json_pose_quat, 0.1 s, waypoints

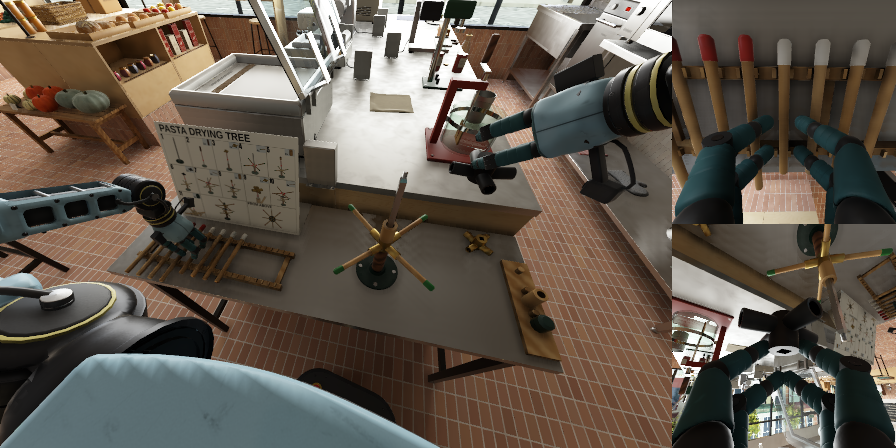R 486 -70 1183, 49 49 -72, -71 70 -1, 25, tips 18 -21 130, 19 21 130, -19 5 127, -19 -6 127. L 292 543 827, 0 0 -100, 14 -99 0, 21, tips 19 19 131, 19 -18 131, -19 -19 131, -19 19 131. Base. Camera 123 30 1371, 58 23 -78, 37 -93 0
{"right": {"position": [0.486, -0.070, 1.183], "rotation": [0.344, -0.360, 0.855, 0.142], "gripper": 0.025, "thumb": [0.018, -0.021, 0.130], "index": [0.019, 0.021, 0.130], "middle": [-0.019, 0.005, 0.127], "ring": [-0.019, -0.006, 0.127]}, "left": {"position": [0.292, 0.543, 0.827], "rotation": [0.001, -0.997, -0.072, -0.001], "gripper": 0.021, "thumb": [0.019, 0.019, 0.131], "index": [0.019, -0.018, 0.131], "middle": [-0.019, -0.019, 0.131], "ring": [-0.019, 0.019, 0.131]}, "base": [0.000, 0.000, 0.000]}

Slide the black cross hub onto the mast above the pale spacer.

{"right": {"position": [0.464, 0.015, 1.204], "rotation": [0.347, -0.353, 0.857, 0.142], "gripper": 0.011, "thumb": [0.018, -0.005, 0.124], "index": [0.019, -0.003, 0.121], "middle": [-0.019, -0.008, 0.120], "ring": [-0.019, 0.008, 0.120]}, "left": {"position": [0.292, 0.544, 0.827], "rotation": [0.000, -0.997, -0.072, -0.001], "index": [0.019, -0.019, 0.131], "middle": [-0.019, -0.018, 0.131]}}
